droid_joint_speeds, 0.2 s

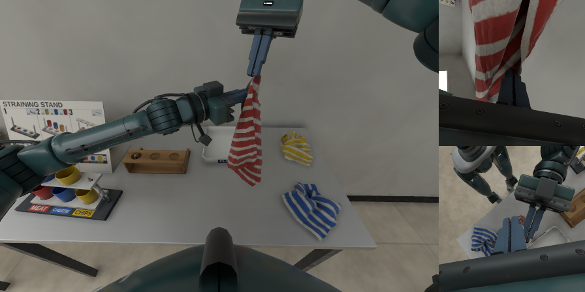R joints 117 14 -98 51 141 -115 77, 471 -73 460, -44 23 -87, 48 88 -1, 2. L joints 70 34 -72 112 24 -18 51, 507 -69 391, 50 -86 0, 86 50 0, 3. Torso joints 495. Base. Head 0 43. Camera 112 0 578, 73 0 -68, 0 -100 0

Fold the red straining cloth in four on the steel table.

[0.00, 0.00, 0.00, 0.00, 0.00, 0.00, 0.00, 0.96, 0.00, 0.00, 0.00, 0.00, 0.00, 0.00, 0.00, 0.81, 0.000, 0.000, 0.000, 0.00, 0.00, 0.00]
